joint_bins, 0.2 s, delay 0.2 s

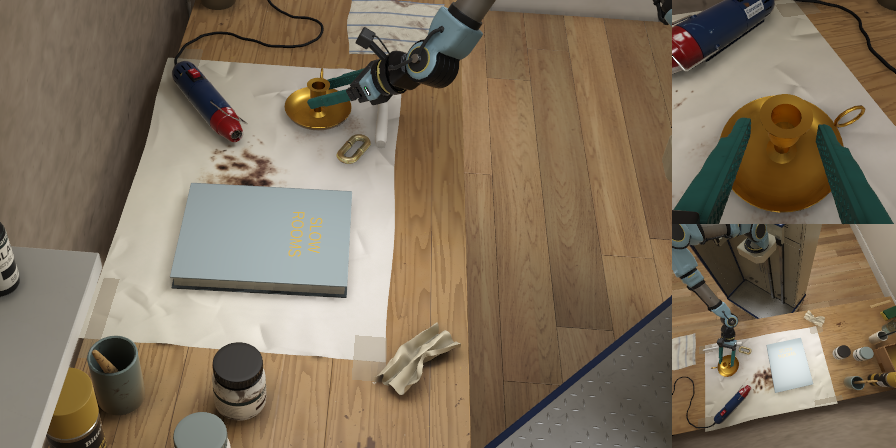R joints 96 62 36 109 -164 43 -42, 414 -774 52, 30 -77 -57, -93 -36 0, 56. Torso joints 644. Camera 1338 293 1136, -47 -52 -71, -76 65 3

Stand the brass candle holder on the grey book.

127 132 128 121 129 126 125 179 127
